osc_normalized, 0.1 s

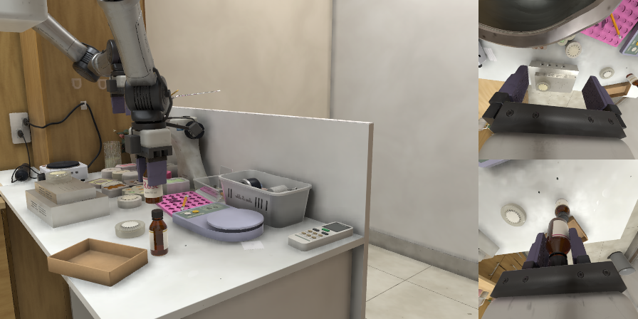R 179 -478 166, 0 0 -100, 0 -100 0, 37. L 308 -40 279, 0 0 -100, 0 -100 0, 94. Camera -186 -1260 364, 60 78 -19, 79 -61 -2

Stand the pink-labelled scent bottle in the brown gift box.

[-0.144, 0.008, -0.010, 0.000, 0.000, 0.000, 0.29, 0.000, 0.000, 0.000, 0.000, 0.000, 0.000, -1.00]
